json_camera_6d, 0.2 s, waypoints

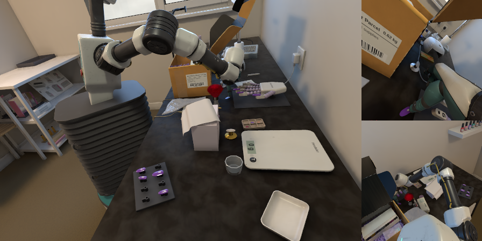R 239 -161 940, 18 75 64, 15 -67 73, 62, tips 15 -6 125, 15 100 126, 6 44 74, -10 40 66, -21 39 60. Base. Camera 1195, -16 -82 -55
{"arm": {"position": [0.239, -0.161, 0.940], "rotation": [-0.972, 0.035, 0.231, 0.150, -0.665, 0.731], "gripper": 0.062, "thumb": [0.015, -0.006, 0.125], "index": [0.015, 0.100, 0.126], "middle": [0.006, 0.044, 0.074], "ring": [-0.010, 0.040, 0.066], "little": [-0.021, 0.039, 0.060]}, "base": [0.000, 0.000, 0.000]}

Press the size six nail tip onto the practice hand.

{"arm": {"position": [0.238, -0.162, 0.939], "rotation": [-0.972, 0.036, 0.231, 0.149, -0.665, 0.732], "gripper": 0.062, "thumb": [0.015, -0.005, 0.125], "index": [0.015, 0.100, 0.126], "middle": [0.006, 0.044, 0.075], "ring": [-0.010, 0.040, 0.067], "little": [-0.021, 0.039, 0.060]}, "base": [0.000, 0.000, 0.000]}
